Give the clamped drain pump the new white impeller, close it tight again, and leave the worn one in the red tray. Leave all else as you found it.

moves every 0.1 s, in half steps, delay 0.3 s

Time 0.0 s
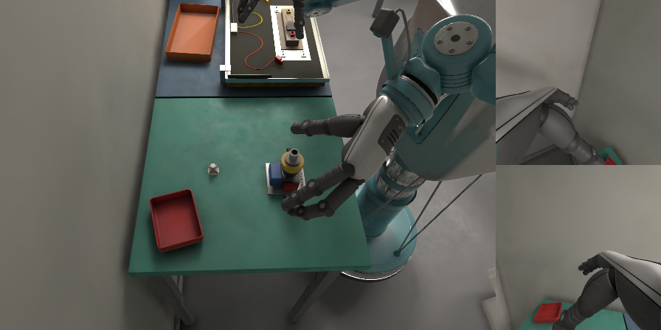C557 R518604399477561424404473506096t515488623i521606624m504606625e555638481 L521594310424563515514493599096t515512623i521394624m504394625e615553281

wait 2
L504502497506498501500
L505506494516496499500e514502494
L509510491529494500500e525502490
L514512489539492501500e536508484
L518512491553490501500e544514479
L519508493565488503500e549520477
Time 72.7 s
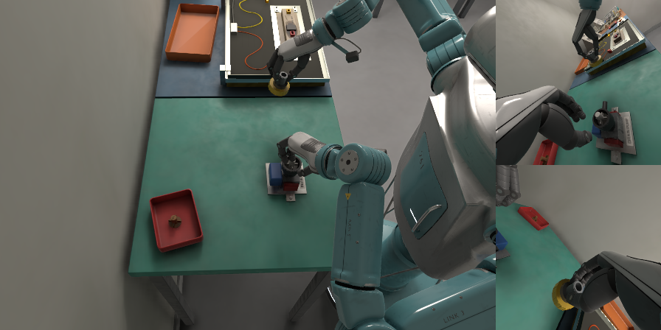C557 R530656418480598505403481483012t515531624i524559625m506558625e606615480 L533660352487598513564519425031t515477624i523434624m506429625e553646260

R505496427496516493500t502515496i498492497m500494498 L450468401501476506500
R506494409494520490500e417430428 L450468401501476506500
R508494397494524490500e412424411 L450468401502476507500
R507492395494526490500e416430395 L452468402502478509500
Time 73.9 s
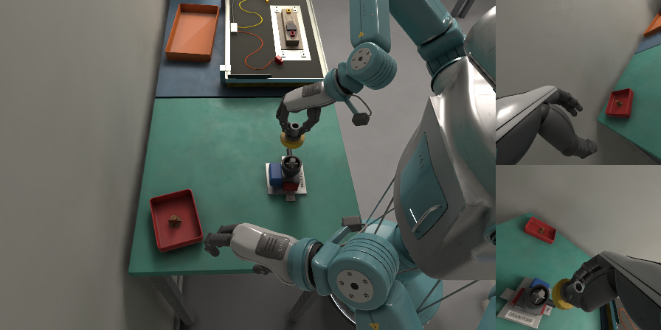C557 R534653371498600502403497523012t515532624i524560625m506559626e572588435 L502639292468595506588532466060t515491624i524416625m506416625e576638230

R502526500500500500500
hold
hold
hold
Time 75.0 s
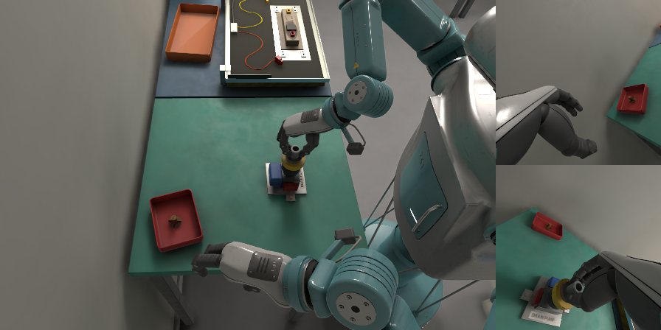C557 R535662364500600501404500528012t515532624i524560625m506559626e566591426 L499637286466594505589534470060t515491624i524416625m506416625e577637228

R500506500
R500502500500498502500
R498500500500486502500
R496500499500474500500
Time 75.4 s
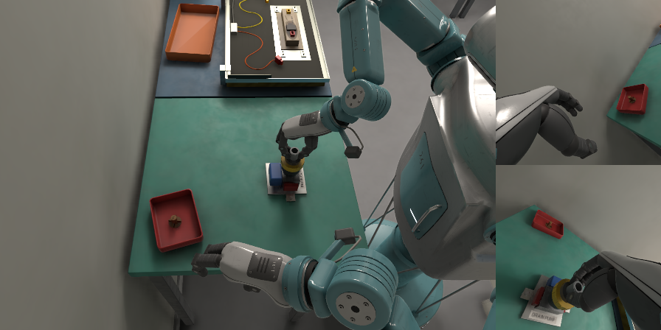C557 R535664364501600502404500528012t515532624i524560625m506559626e566592425 L499637286466594505589534470060t515491624i524416625m506416625e577637228

R498500500500468500500
R501498496500468500500
R503498497500468500500
R504500499500466500500e509504529
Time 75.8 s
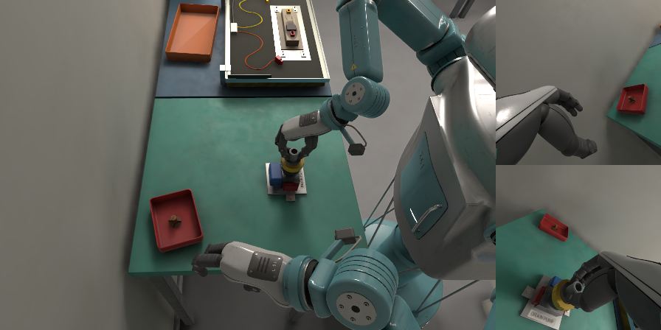C557 R534665364500600502401499516013t516531624i524559625m506558625e566593428 L499637286466594505589534470060t515491624i524416625m506416625e577637228

R504500501500466500500
R503498503500466500500
R501498504500468500500
R499500504500468500500
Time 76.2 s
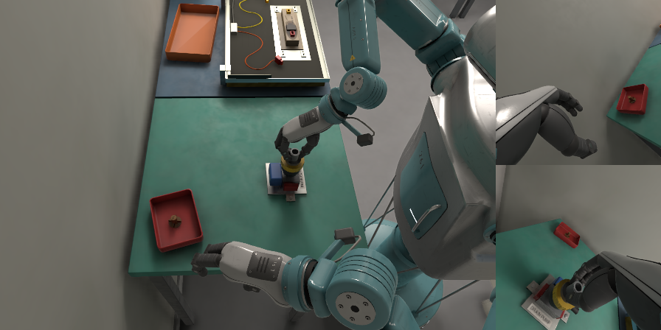C557 R535665364499600503401499488013t516531624i524560625m506558625e568595436 L499637286466594505589534470060t515491624i524416625m506416625e577637228

R497500503500468500500
R496500501500468500500
R496500499500468498500
R497500497499466498500e507510520
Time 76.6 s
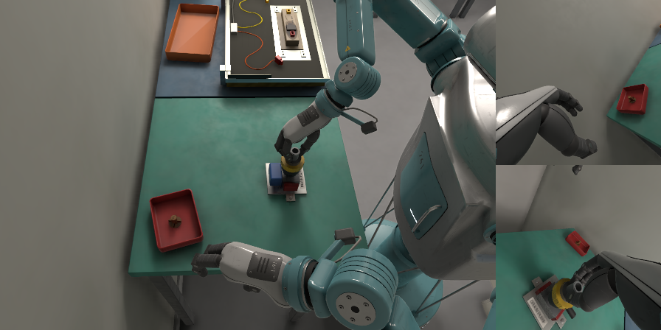C557 R535665364498600502405499467012t516532624i524560625m506558626e569597441 L499637285466594505589534470060t515491624i524416625m506416625e577637228

R499500498498466500500
R502500499500470502500
R502502499500478500500t499515495
R502506500500486500500
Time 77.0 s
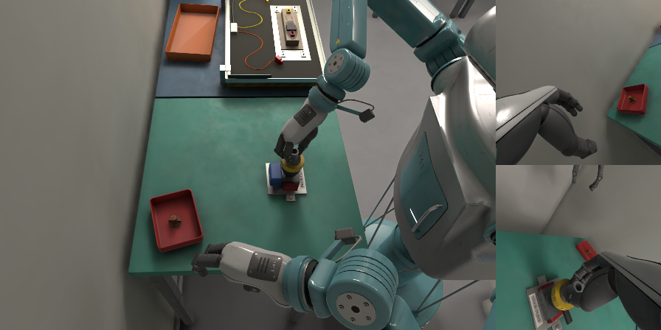C557 R534665364498600502418499443012t516532624i524560625m506558626e571601448 L499637286466594505589534470060t515491624i524416625m506416625e577637228

hold
hold
hold
Rt500507498i499496499m500497499
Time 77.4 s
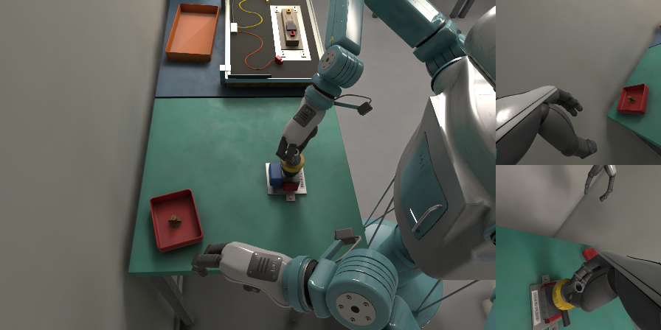C557 R535665364498600501425499434012t515532624i524560625m506558626e571602449 L499637286466594505589534470060t515491624i524416625m506416625e577637228

Rt501500500i500500501m500499500
Rt500499500i500501500m500501500
Rt500499500i500501500m500502500
Rt500499499i500502499m500502499
Rt500498500i500503500m500503500
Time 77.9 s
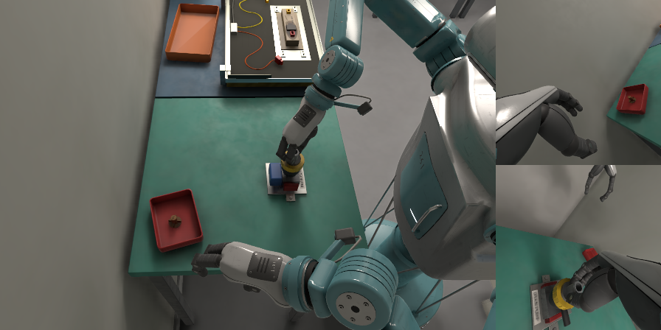C557 R535665364498600501425499434015t515530624i524561626m506559626e571603450 L499637286466594505589534470060t515491624i524416625m506416625e577637228

Rt500495500i500505500m500507500
Rt500497500m500506500
Ri500503500
hold
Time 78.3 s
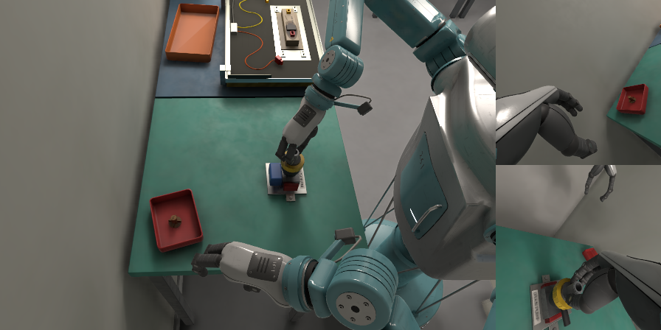C557 R535665364498600501425499434018t515529624i524563625m506562626e571603450 L499637286466594505589534470060t515491624i524416625m506416625e577637228

R500500500500488498500t500496501i500505500m500505500
R500500500500468498500t500490501i500510500m500510500
R500500500500448498500t500485500i500515500m500514500
R500500500500432498500t500485500i500515500m500514500
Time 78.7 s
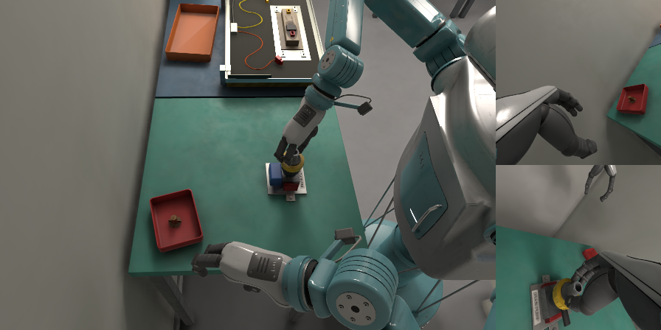C557 R535665364498600501425499434026t515526624i524567626m506568626e571603450 L499637286466594505589534470060t515491624i524416625m506416625e577637228

R498498500500422498500e478582513
R498500500500412498500e464606495
R500502502500404498500
R500502500499398498500
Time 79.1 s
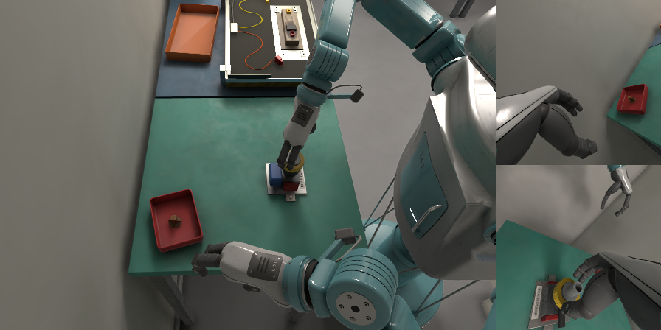C557 R535665364499600501458501409059t515510625i524584626m507584626e569613453 L499637286466594505589534470060t515491624i524416625m506416625e577637228

R500506498498396500500
R500518498498402500500
R500528500500412500500
R500526500502432500500e477510441
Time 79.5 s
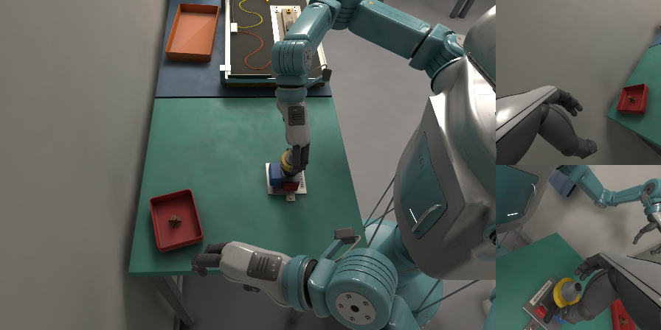C557 R535665364500600501518501402065t515507625i524587626m507586626e563625448 L499637286466594504589534470060t515491624i524416625m506416625e577637228

R500520500501452502500
R500510500501474502500 L500498500
hold
hold
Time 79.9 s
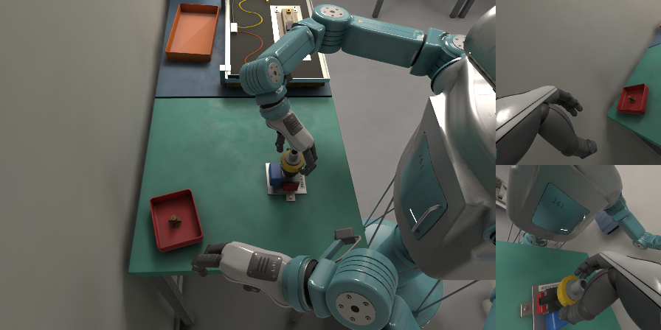C557 R535670364501600500573499431065t515507625i524587626m507586626e556631434 L499637286466594504589534470060t515491624i524416625m506416625e577637228

hold
hold
hold
hold
Rt500503500i500496500m500495500
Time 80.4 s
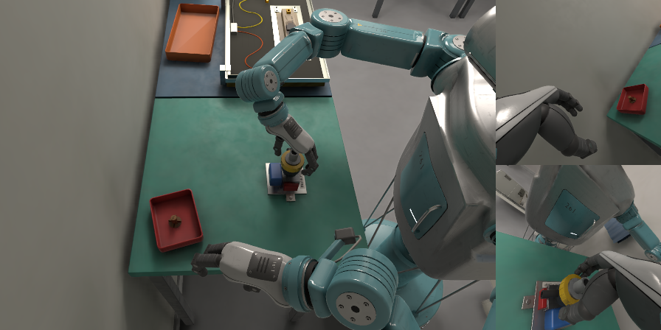C557 R535671364500600500580500440065t515507625i524587626m507586626e555631431 L499636286466594505589534470060t515491624i524416625m506416625e577637228

hold
Rt500503500i500496500m500495500
Rt500503500i500495500m500494500
Rt500503500i500495500m500494500
Rt500503500i500495500m500498500
Rt500504500i500499500m500500499
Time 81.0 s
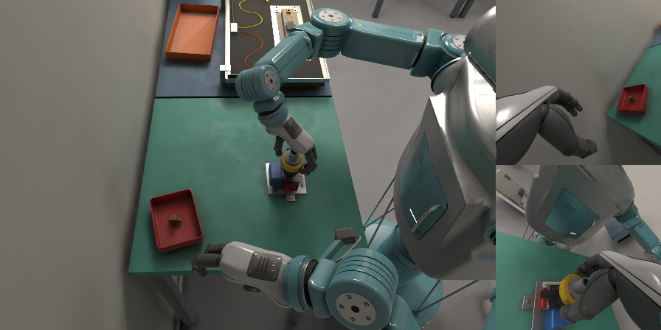C557 R535671364500600500580500440056t515510625i524581626m506580626e555631431 L499636286466594505589534470060t515491624i524416625m506416625e577637228

Rt500504500
Rt500504500
Rt501514498i499491499m500491498
Rt502529493i498483497m499483496
Rt504541486i498477494m499478493
R500498500500514500500
R500498500500540500500t504541486i497476495m500477493
R500500500500570500500e524496563
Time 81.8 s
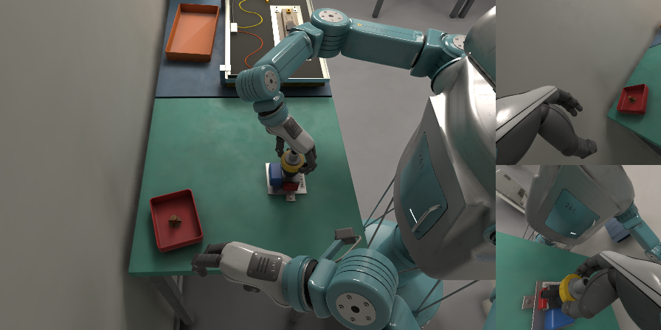C557 R535671364500600500580500440047t515516625i524578626m506578625e555631431 L499636285466594505589534470060t515491624i524416625m506416625e577637228

R500500502500592500500
R500500502500604500500
R500500502498606500500e542470572
R500500500498602501500e540448555
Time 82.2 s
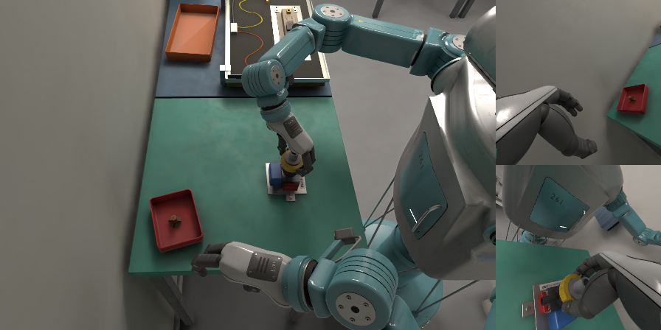C557 R535671364500600501561501420046t515516625i525577625m506577625e557631438 L499636286466594505589534470060t515491624i524416625m506416625e577637228

R500500500500594502500
R500500500500588500500
R500500500498584500500e511446497
R500500500498584500500
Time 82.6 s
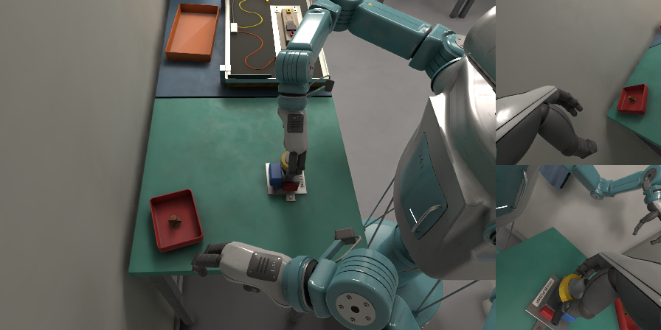C557 R535671364500600501490501401046t515516625i525577626m506577625e566624452 L499636286466594505589534470060t515491624i524416625m506416625e577637228

R500500500500588500500
R500500500500598500500e476470447
R500500500500606500500
R500500500500610500500e463470407
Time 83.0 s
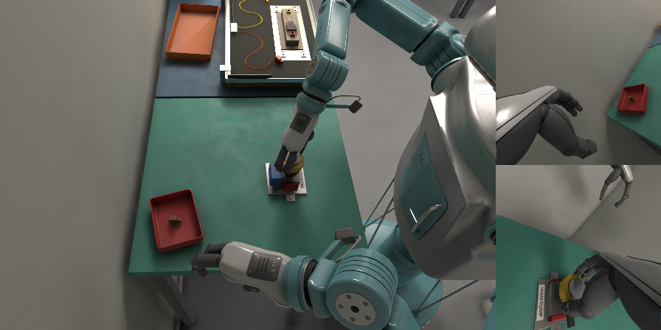C557 R535671364500600500433500425046t515516625i525577626m506577625e568614453 L499636285466594505589534470060t515491624i524416625m506416625e577637228

R498500500500612500500
R500500500500612500500e470482396
R500502500500610500500t504543485i497477494m500479493
R500502500500610500500e488490405 Le500500500
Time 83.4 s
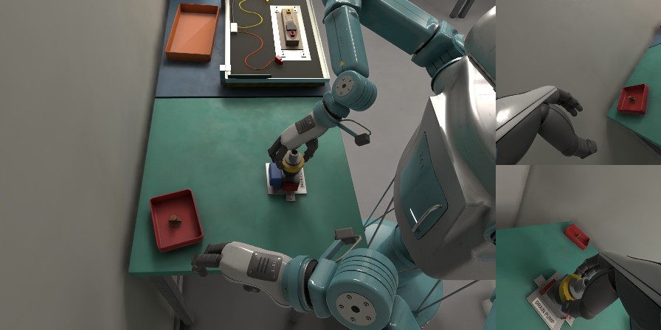C557 R535671364500600500400500491046t515516625i525577626m506576625e562608438 L499636285466594504589534470060t515491624i524416625m506416625e577637228

R500502500500610500500e501474410
R500502500500610500500e510468416
R500500500500604500500
R499500498500588500500
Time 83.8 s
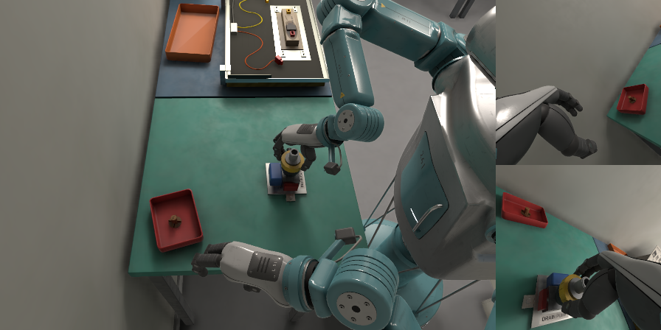C557 R535672364500600500425500566046t515516625i525576626m506576625e557605418 L499636286466594504589534470060t515491624i524416625m506416625e577637228

R498500500500566500500e484542482 Le500502500
R500500500500534500500
hold
hold
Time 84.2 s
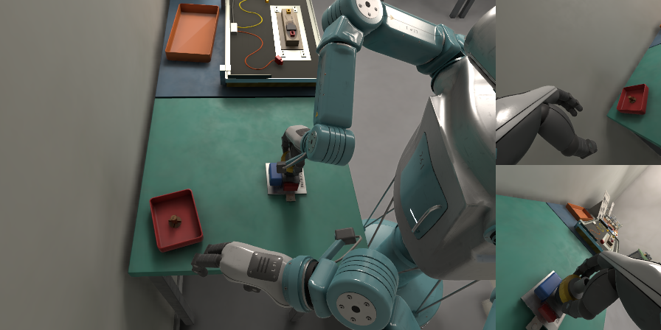C557 R535672364500600500490500599046t514516625i525576626m506576625e558604404 L499636286466594504589534470060t515491624i524416625m506416625e577637228

Rt503529493i498485497m500485496
Rt501507499i499496499m500496499
Rt500499500i500501500m500501500
Rt500499500i500501500m500501500
Rt500499500i500502500m500502500
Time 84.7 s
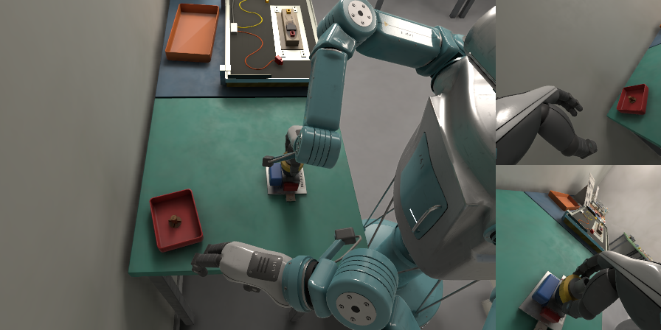C557 R535672364500600500505500600046t514515625i525576626m506576625e556608403 L499636286466594505589534470060t515491624i524416625m506416625e577637229

Rt500499500i500502500m500502500
Rt500494500i500506500m500506500
Rt501493500i499509500m500509500
Rt501495500i499505500m500506500
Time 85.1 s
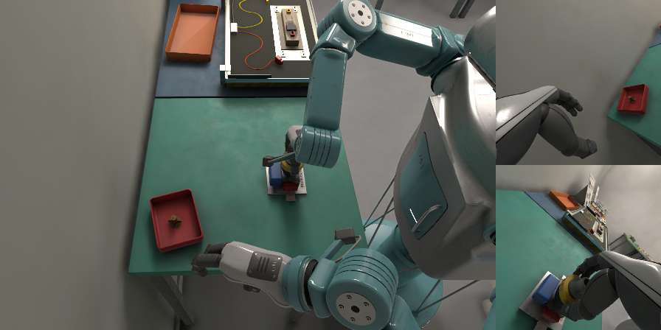C557 R535672364500600500505500600052t514512624i525579626m506579626e556608403 L499636286466594505589534470060t515491624i524416625m506416625e577637229

Rt501499500i499501500m500501500
R500500500500492500500t500501500
R500500500500468502500e507480504
R500500500500440502500t500501500e519450505
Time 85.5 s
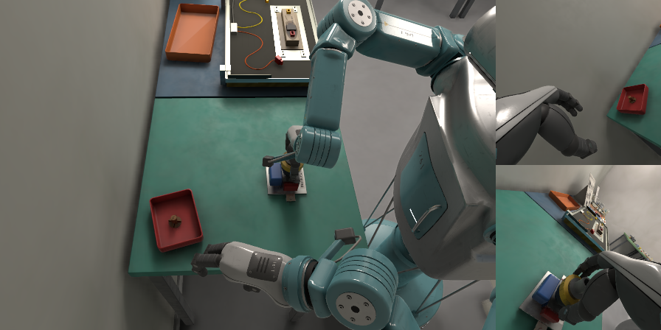C557 R535672364500600500505500600065t515506625i524586626m506587626e556608403 L499636286466594505589534470060t515491624i524416625m506416625e577637228

R500500500500414500500e523444522
R500500500500396500500
R500500502500390500500
R500498502500390500500
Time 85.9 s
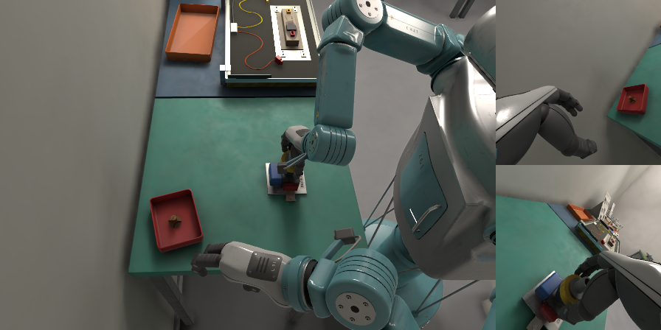C557 R535672364500600500474500596063t515507625i524586626m506586626e558603404 L499636286466594505589534470060t515491624i524416625m506416625e577637228

R500498500500388500500
R500500500500388500500
R500502500500390500500e522520604
R500500500500390500500
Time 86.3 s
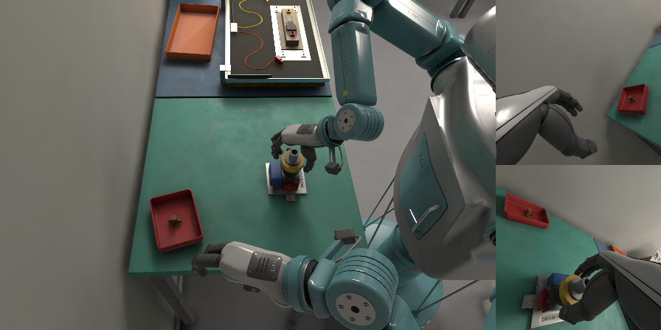C557 R535672364500600500412500547063t515508625i524586626m506586626e561597418 L499636285466594505589534470060t515491624i524416625m506416625e577637229

R500500500500394498500
R500502502500398498500e528528573
R498500501498408500500
R498498501498418500500
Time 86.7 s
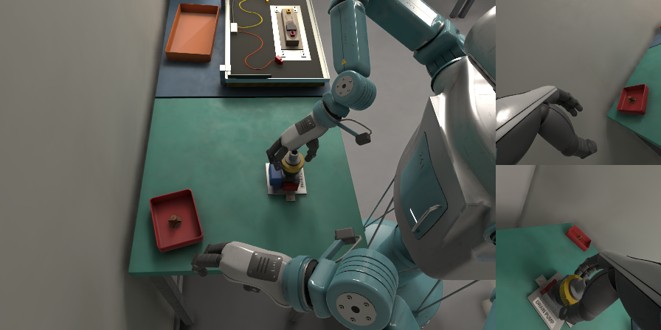C557 R535672364500600501405500468063t515508625i524586626m506586626e566601439 L499636285466594505589534470060t515491624i524416625m506416625e577637228

R498500500498422500500
R496500499500422500500e486566515
R498500500500420500500e474596504
R500502502500414500500e468602486
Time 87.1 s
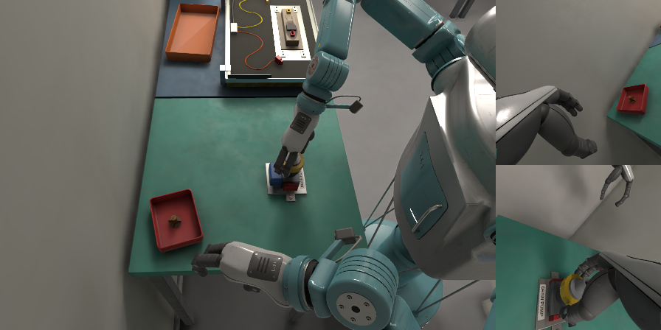C557 R535672364500600500451500413063t515508625i524586626m506586626e570609452 L499636286466594505589534470060t515491624i524416625m506416625e577637228

R500502502500402500500
R500502500500392500500
R500500498500388502500
R500500498500386502500
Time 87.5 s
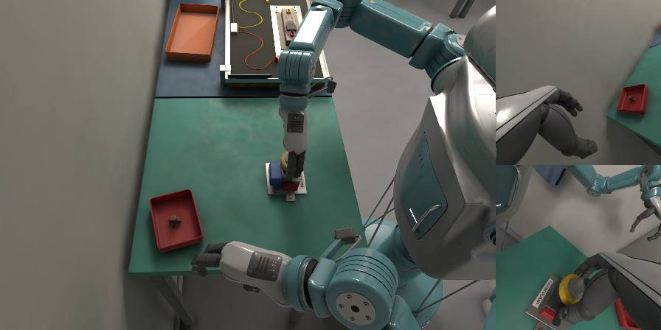C557 R535672364500600500512500401063t515508625i524586626m506586626e563628449 L499636286466594504589534470060t515491624i524416625m506416625e577637229

R500500498502386500500e465490397
R500500498502388500500
R500500500501388502500e479472398
R500502500501386502500e492448405
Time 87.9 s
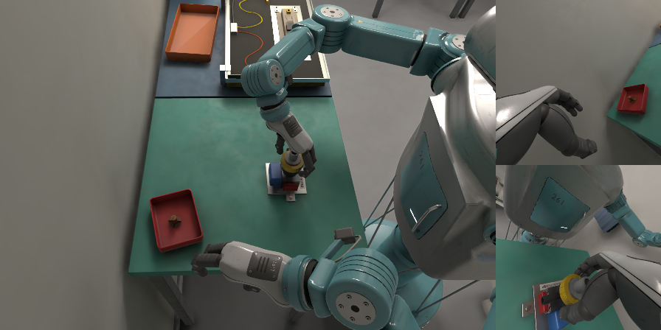C557 R535672364501600499575499434063t515508625i524586626m506586626e557632436 L499636286466594504589534470060t515491624i524416625m506416625e577637229

R498500501503386505500e500436414
R498498500503396505500e507440428
R500498502501412502500e508452449
R500498502502436500500e508466467
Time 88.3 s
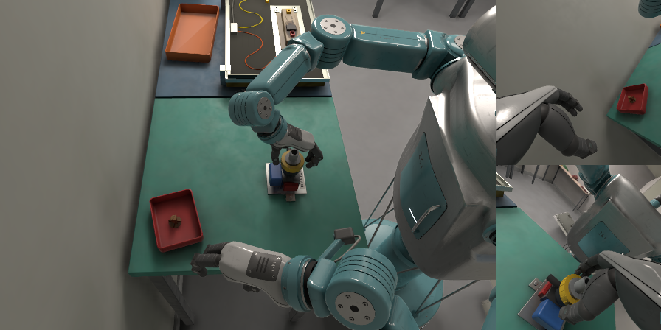C557 R535672364501600499598500521063t515508625i524586626m506586626e553623411 L499636285466594504589534470060t515491624i524416625m506416625e577637229

R500500500500468500500
hold
hold
Rt500504500i500496500m500495500
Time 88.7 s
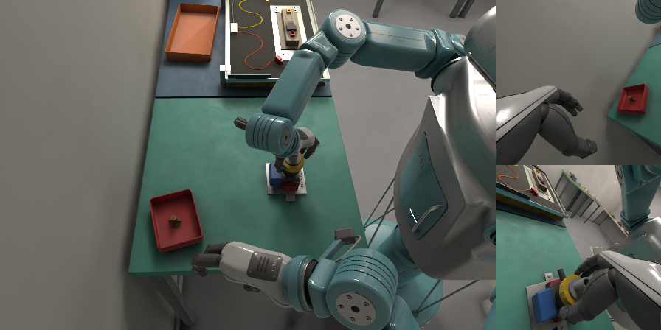C557 R535672364500600500578500563063t515508625i524586626m506586626e554615403 L499636285466594505589534470060t515491624i524416625m506416625e577637229

hold
Rt500504500i500496500m500494500
Rt500504500i500495500m500494500
Rt500504500i500495500m500494500
Rt500504500i500495500m500499500
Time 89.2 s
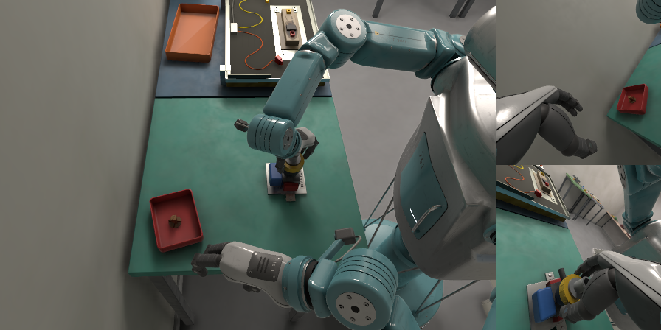C557 R535672364500600500577500563057t515510625i524583626m506582626e554616403 L499636285466594505589534470060t515491624i524416625m506416625e577637229

Ri500498500m500497499
R498500500t501520497i499491499m500489497
Rt503535491i498483497m499481494
Rt504542486i498478495m499478492
R500500500502510500500t504540487
R500500500502534500500t505542486i498476494m500476492
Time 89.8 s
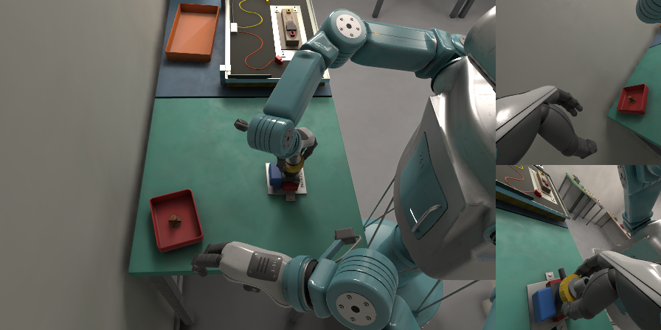C557 R535672364500600500578500563047t515516624i524578626m506577626e554616403 L499636285466594505589534470060t515491624i524416625m506416625e577637228

R500500502500564500500e498502524
R500500502498590500500
R500500502500606500500e501500566
R500500502500612500500
R500500502500612500500
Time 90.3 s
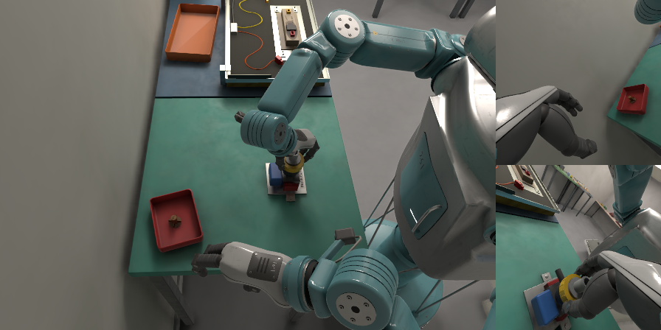C557 R535672364500600500594500535046t514516625i524577626m506577625e554616408 L499636285466594505589534470060t515491624i524416625m506416625e577637228

R500500502498612500500
R500500502498612500500
R500502502500614500500e540478598
R500502502500614500500
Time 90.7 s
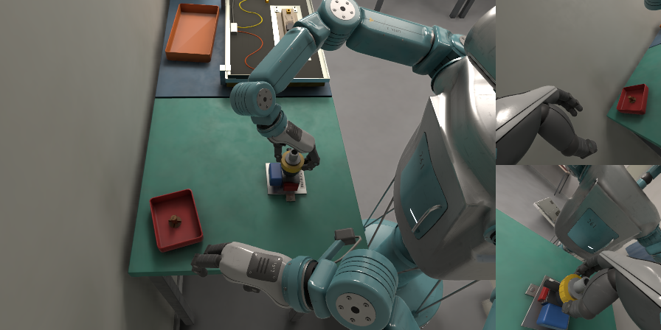C557 R535672364499600501594501465046t514516625i524577625m506577625e555616422 L499636285466594505589534470060t515491624i524416625m506416625e577637228

R500502502498612500500e552442566 Le500498500
R500502502498610500500
R500502500500608500500e558382491
R502502499500596502500
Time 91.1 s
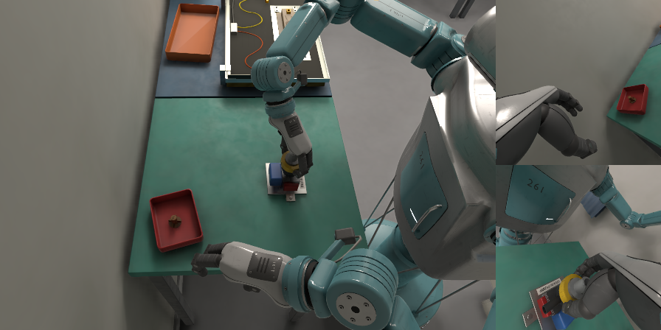C557 R535672364500600501538501407046t514516625i524577625m506577625e562612442 L499636285466594505589534470060t515491624i524416625m506416625e577637228

R502500500500566502500
R502500500498540500500
R500502500498528500500t506543485
R500500500500524500500e520464453
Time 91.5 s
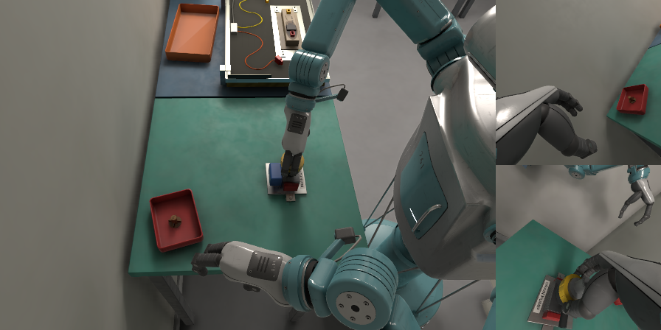C557 R535672364500600501457500410046t515515625i524577625m506576625e576584436 L499636286466594505589534470060t515491624i524416625m506416625e577637228

R502500500502524500500e513478470
R502502500500524500500e509486480
R502502500500524498500
R502502500500524498500e500500498
